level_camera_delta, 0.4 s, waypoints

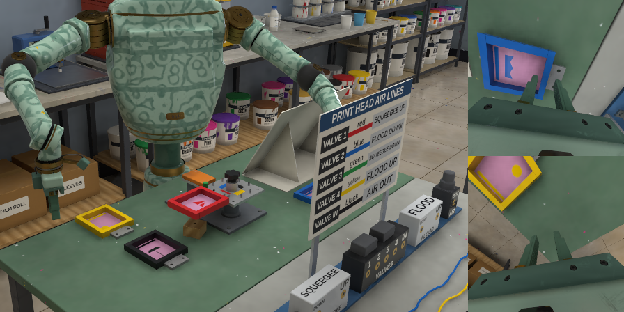R -448 731 1316, 0 100 0, 40 0 -92, 31. L 344 792 1581, 0 100 0, 75 0 -66, 32. Base. Camera 830, 1 39 92, 100 -3 0

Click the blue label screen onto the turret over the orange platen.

R500500500 L499519502500501500488 B500500500
